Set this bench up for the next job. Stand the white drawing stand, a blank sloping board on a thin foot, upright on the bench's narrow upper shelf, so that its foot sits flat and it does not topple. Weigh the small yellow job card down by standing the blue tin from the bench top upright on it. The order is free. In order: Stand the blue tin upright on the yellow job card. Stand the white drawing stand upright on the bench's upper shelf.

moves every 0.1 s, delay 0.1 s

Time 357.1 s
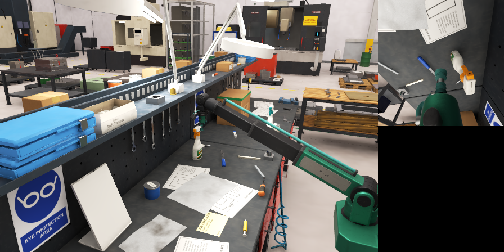C518 R519647669499600502408498540040e539608655

hold
R497501496501500502500
R492503490501500504500
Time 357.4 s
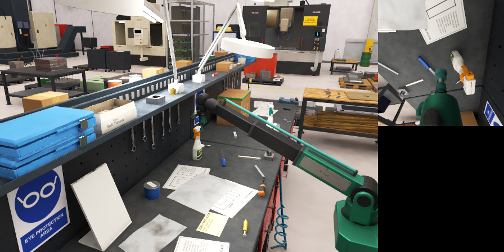C518 R518648668498600503408497540040e539608655

R485506480503500508500
R477508471504500513500
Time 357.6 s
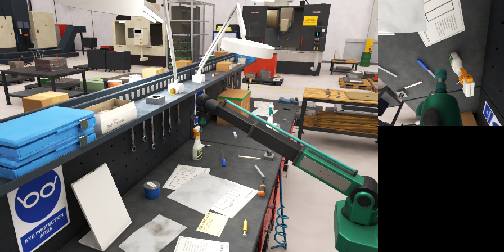C518 R515649665493600504409492540040e539609651

R472510463505500516500
R469512460506500518500
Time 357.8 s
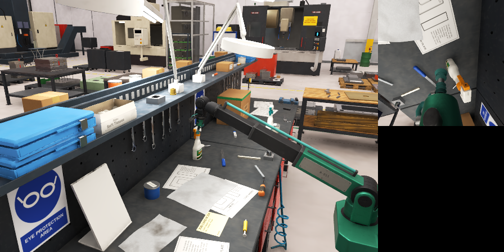C518 R510651657482598508410480539040e539612642

R467513458506500519500
R466513456506499520500
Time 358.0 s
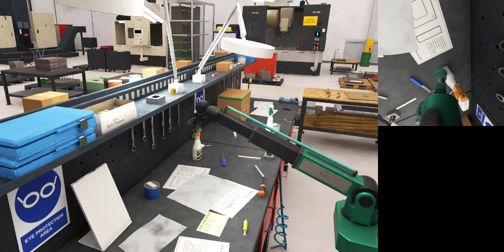C518 R503653649469594512414467538040e539616633

R466512456506499519500
R467512457506500518500
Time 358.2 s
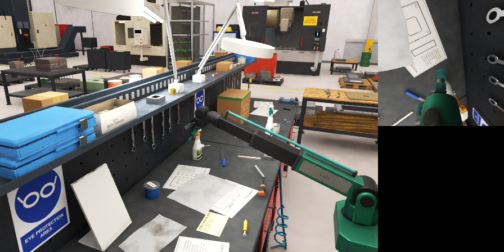C518 R496656640457589516419454536040e539621623

R466513456504500515500
R466513457501499509500
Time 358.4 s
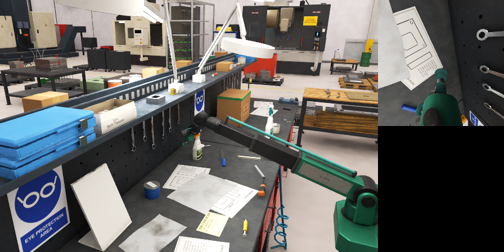C518 R489659630447583519425444534040e537626614

R465513457498499500500
R465512456495500492500
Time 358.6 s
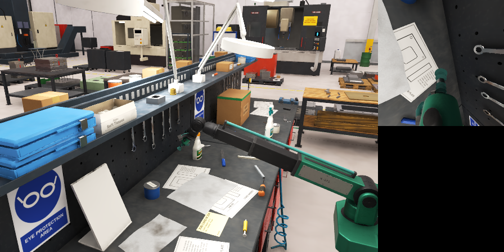C518 R482661622446582518425443534040e531629606

R465513455494500485500
R466513456494500482500
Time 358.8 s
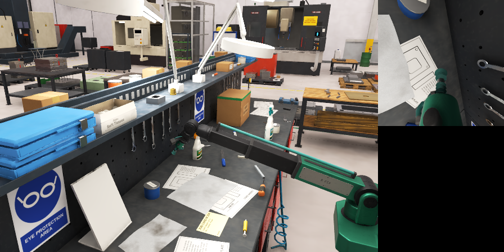C518 R475664613454588514420452537040e520628600

R465513456494500481500
R466512456494500481500
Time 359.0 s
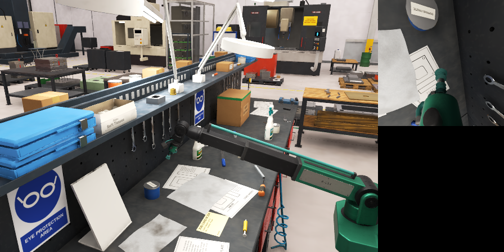C518 R467667603466594510415465539040e507628593

R468516459494500481500
R469523461494499481500
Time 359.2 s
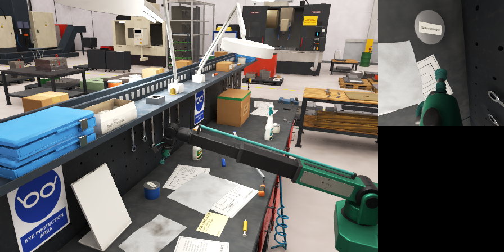C518 R461669595479598507411478540040e495628588

R475530469495500484500
R483532478496500487500
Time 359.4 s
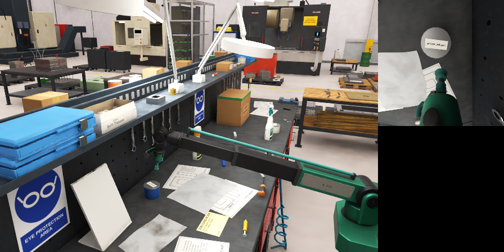C518 R455675588491600503409490540040e484633583

R491529487497500491500
R494522493498500495500
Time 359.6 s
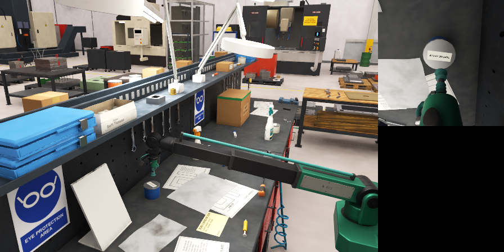C518 R453682585498600501408498540040e478638581

R497513496499500498500
hold
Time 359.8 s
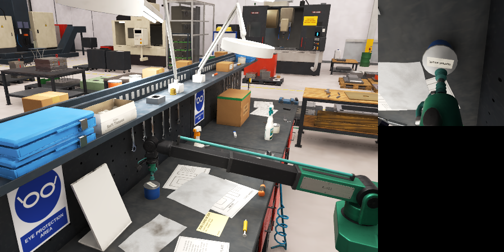C518 R452685584500600500408500540040e477641581

hold
hold
R500500500
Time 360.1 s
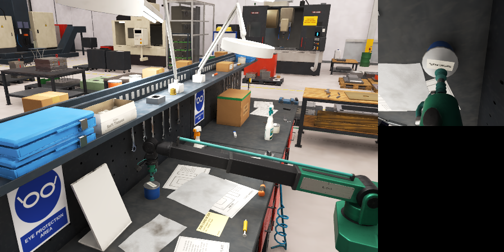C518 R452685584500600500408500540040e477641581

R500501500500500500460
R500505499
R500510498
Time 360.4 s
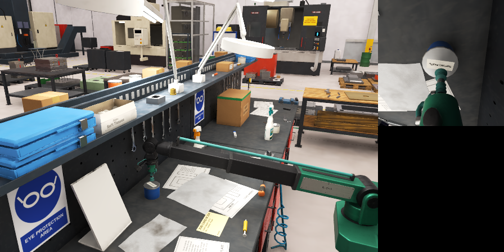C518 R452685584500600500408500540040e477642581

R500512498
R500512498
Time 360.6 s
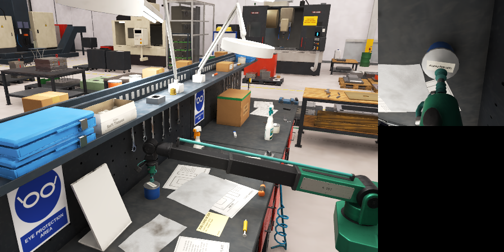C518 R452688583500600500408500540000e477644580

R500510499
R500507500
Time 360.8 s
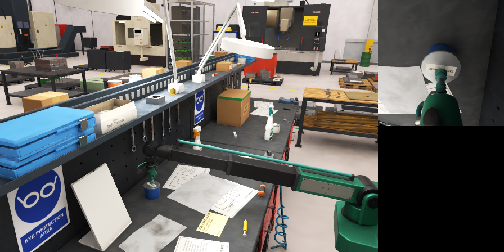C518 R452690583500600500408500540000e477646580

R500503501
hold
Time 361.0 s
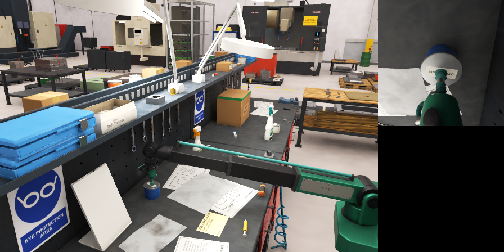C518 R452691583500600500408500540000e477647580

hold
R500492500
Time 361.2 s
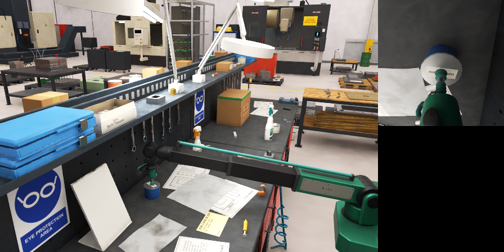C518 R452691583500600500408500540000e477647580

R502482498
R509472493
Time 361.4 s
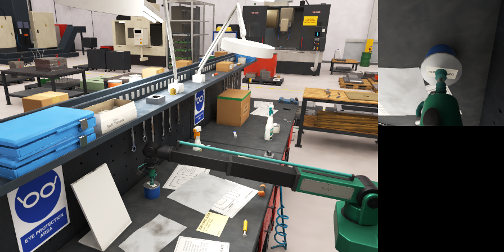C518 R452688582500600500408500540000e477644580

R517470488
R528478480
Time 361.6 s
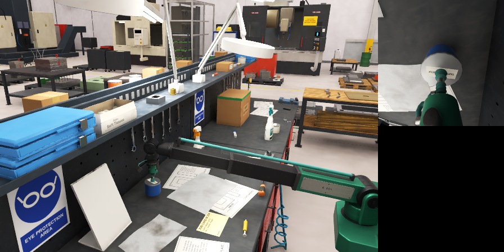C518 R456682580500600500408500540000e480639578

R537489472
R545495466
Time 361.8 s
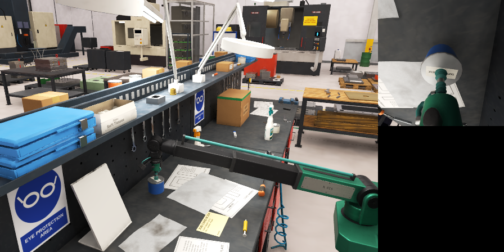C518 R463680575500600500408500540000e487637573

R547496465
R548498465
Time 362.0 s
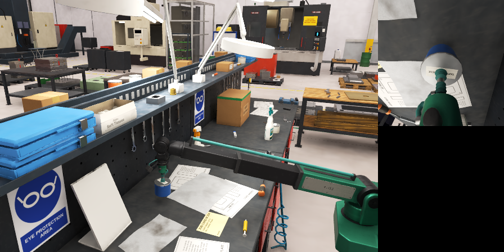C518 R472679568500600500408500540000e497636566

R548498464
R547499465
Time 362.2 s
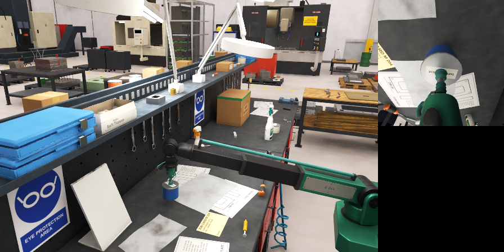C518 R482679560500600500408500540000e507637559

R547499464
R548500464
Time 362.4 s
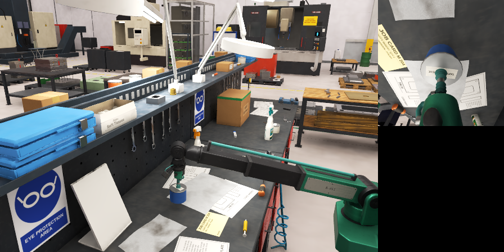C518 R492679553500600500408500540000e516637553

R548500464
R547501466
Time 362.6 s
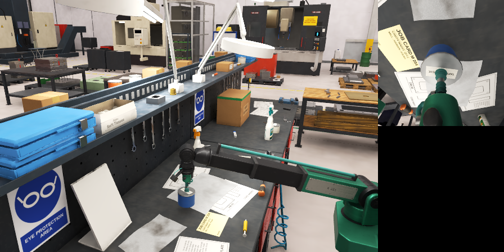C518 R502680545500600500408500540000e526637546

R547501465
R546502466
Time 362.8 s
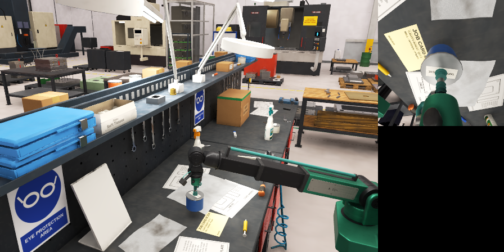C518 R512680538500600500408500540000e536638540

R542504468
R533512475
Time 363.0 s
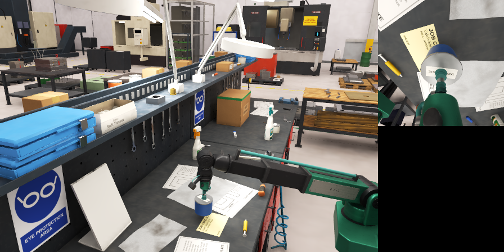C518 R521681531500600500408500540000e545639534

R524519482
R513521491
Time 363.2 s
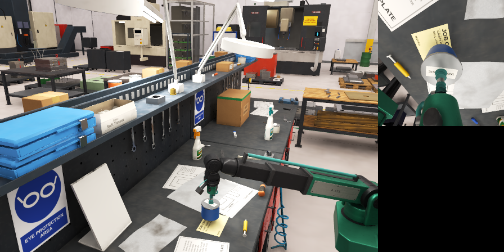C518 R526685527500600500408500540000e550643531

R505516497
R501509500
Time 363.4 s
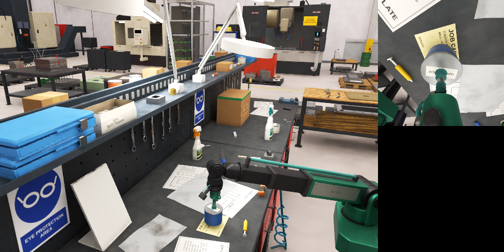C518 R527689526500600500408500540000e551646530

hold
hold
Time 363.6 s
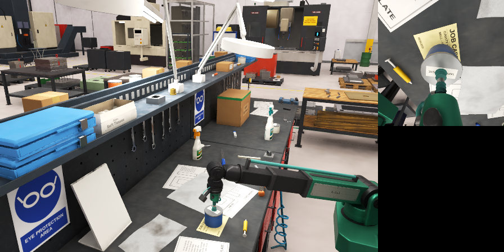C518 R527690526500600500408500540000e551647530

hold
R500500500
R500502500
R500504500
